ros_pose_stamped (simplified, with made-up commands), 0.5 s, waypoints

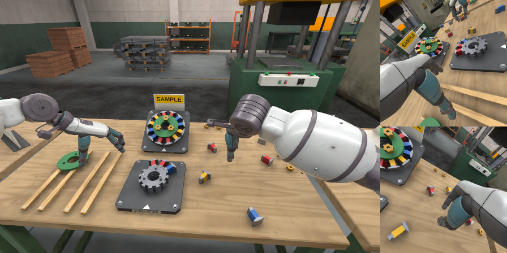R 761 -111 80, -3 2 -100, 99 -14 -3, 13, tips 22 34 153, 23 82 155, 9 54 93. L 721 369 77, 1 -1 -100, -64 76 -1, 119, tips 21 14 152, 30 -128 154, 5 -130 154. Base. Head 4 32. Camera 238 6 519, 85 6 -53, 7 -100 0
right_pose: {position: {x: 0.7608, y: -0.1113, z: 0.0795}, orientation: {x: -0.754, y: -0.656, z: 0.004, w: 0.016}}
right_gripper: {position: 0.0133}
right_thumb: {thumb_x: 0.0219, thumb_y: 0.0343, thumb_z: 0.1532}
right_index: {index_x: 0.0232, index_y: 0.0820, index_z: 0.1553}
right_middle: {middle_x: 0.0087, middle_y: 0.0540, middle_z: 0.0930}
left_pose: {position: {x: 0.7210, y: 0.3694, z: 0.0771}, orientation: {x: -0.343, y: 0.939, z: -0.004, w: 0.002}}
left_gripper: {position: 0.1190}
left_thumb: {thumb_x: 0.0211, thumb_y: 0.0137, thumb_z: 0.1518}
left_index: {index_x: 0.0296, index_y: -0.1281, index_z: 0.1541}
left_middle: {middle_x: 0.0055, middle_y: -0.1300, middle_z: 0.1543}
base: {forward: 0.0000, left: 0.0000, turn_left: 0.000}
head: {pan: 0.068, tilt: 0.558}

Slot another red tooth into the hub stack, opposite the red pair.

right_pose: {position: {x: 0.7939, y: -0.2329, z: 0.0675}, orientation: {x: -0.925, y: -0.380, z: 0.002, w: 0.002}}
right_gripper: {position: 0.0132}
right_thumb: {thumb_x: 0.0217, thumb_y: 0.0336, thumb_z: 0.1532}
right_index: {index_x: 0.0231, index_y: 0.0818, index_z: 0.1553}
right_middle: {middle_x: 0.0087, middle_y: 0.0541, middle_z: 0.0925}
left_pose: {position: {x: 0.7208, y: 0.3696, z: 0.0771}, orientation: {x: -0.343, y: 0.939, z: -0.004, w: 0.002}}
left_thumb: {thumb_x: 0.0211, thumb_y: 0.0133, thumb_z: 0.1521}
left_index: {index_x: 0.0297, index_y: -0.1301, index_z: 0.1534}
left_middle: {middle_x: 0.0054, middle_y: -0.1302, middle_z: 0.1543}
base: {forward: 0.0000, left: 0.0001, turn_left: 0.000}
